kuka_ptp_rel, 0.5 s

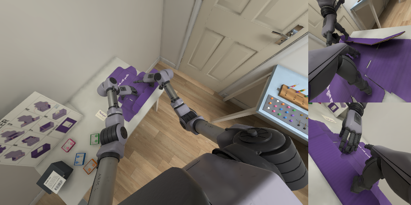R joints 18 3 85 40 -70 -51, 578 -177 839, 15 16 -98, 65 73 22, 62, tips 19 15 108, 30 143 97, 5 40 64, -11 38 59, -27 36 54. L joints 45 -17 36 26 -81 -91, 570 -15 816, 2 -2 -100, 15 99 -2, 96, tips 15 13 123, 26 -106 124, 5 -106 125, -16 -106 121, -39 -101 104. Torso joints 578. Base. Camera 206 -27 1583, 27 -16 -95, -52 -86 0

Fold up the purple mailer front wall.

R: PTP_REL {A1 -7.66, A2 7.26, A3 12.22, A4 11.15, A5 -6.45, A6 -2.40}
R: GRIP(59.5)
L: PTP_REL {A1 -0.05, A2 -0.05, A3 -0.07, A4 -0.01, A5 0.11, A6 -0.01}
